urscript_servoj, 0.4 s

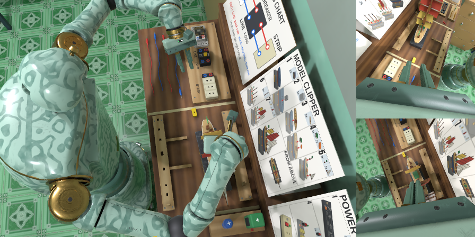R joints 79 25 -39 96 137 -141 -145, 514 -106 308, 6 40 -91, 99 -15 0, 3. L joints 61 66 -44 117 -100 83 -57, 457 215 237, 17 -64 -75, -97 -25 -1, 24. Torso joints 310. Base. Camera 372 -375 1225, 2 37 -93, 99 -14 -3
servoj([1.3721, 0.4337, -0.6860, 1.6711, 2.3919, -2.4652, -2.5324]) # right
rq_move(249) # right
servoj([1.0621, 1.1544, -0.7714, 2.0347, -1.7514, 1.4475, -0.9925]) # left
rq_move(200) # left
set_torso([0.310])
set_base([0.000, 0.000, 0.0000])

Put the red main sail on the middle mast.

servoj([1.3478, 0.4307, -0.6771, 1.6769, 2.3703, -2.4626, -2.5449]) # right
rq_move(255) # right
set_base([0.000, 0.000, 0.0002])
